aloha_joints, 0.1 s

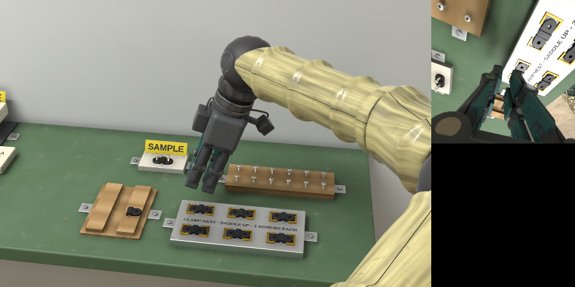R joints 105 22 71 79 -56 -71 -63, 838 42 868, -12 30 -95, -93 -37 0, 14. Torso joints 495. Camera -6 -358 1533, 77 34 -54, 41 -91 0
[1.836, 0.383, 1.233, 1.373, -0.983, -1.239, -1.102, 0.13, 0.495]

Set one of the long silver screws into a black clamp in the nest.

[1.818, 0.306, 1.236, 1.207, -1.015, -1.348, -1.288, 0.13, 0.495]
